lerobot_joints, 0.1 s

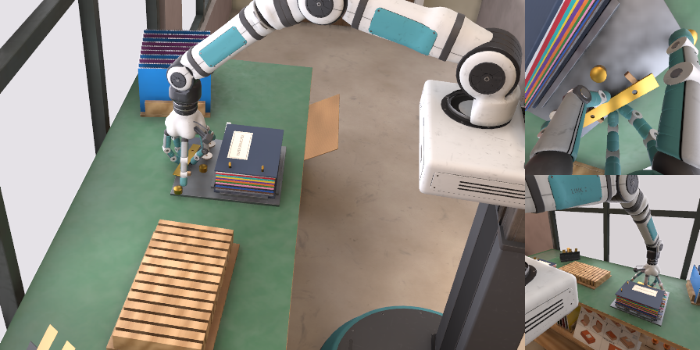R joints 9 71 64 0 46 -3, 716 -102 23, 0 -1 -100, 100 -10 0, 21, tips 0 -19 146, 106 -34 135, 10 15 145, -10 15 146, -104 -34 137. Torso joints 784. Base. Camera 323 1270 1076, 11 -78 -61, -98 -18 6
{"j1.pos": 8.8, "j2.pos": 70.7, "j3.pos": 63.6, "j4.pos": -0.4, "j5.pos": 45.6, "j6.pos": -2.9, "grip.pos": 13, "thumb_x.pos": 0.0, "thumb_y.pos": -19.0, "thumb_z.pos": 145.8, "index_x.pos": 106.1, "index_y.pos": -34.0, "index_z.pos": 134.9, "middle_x.pos": 10.1, "middle_y.pos": 15.0, "middle_z.pos": 145.4, "ring_x.pos": -9.8, "ring_y.pos": 14.9, "ring_z.pos": 145.6, "little_x.pos": -104.0, "little_y.pos": -33.8, "little_z.pos": 136.6, "t1.pos": 783.9, "forward.pos": 0.0, "left.pos": 0.0, "turn_left.pos": 0.0}

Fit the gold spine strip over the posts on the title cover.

{"j1.pos": 8.8, "j2.pos": 69.6, "j3.pos": 64.2, "j4.pos": -0.4, "j5.pos": 46.1, "j6.pos": -2.3, "grip.pos": 4, "thumb_x.pos": 0.0, "thumb_y.pos": -12.4, "thumb_z.pos": 142.5, "index_x.pos": 100.0, "index_y.pos": -32.0, "index_z.pos": 139.5, "middle_x.pos": 7.4, "middle_y.pos": 9.9, "middle_z.pos": 142.7, "ring_x.pos": -7.1, "ring_y.pos": 10.2, "ring_z.pos": 142.9, "little_x.pos": -98.2, "little_y.pos": -31.8, "little_z.pos": 141.0, "t1.pos": 784.0, "forward.pos": 0.0, "left.pos": 0.0, "turn_left.pos": 0.0}
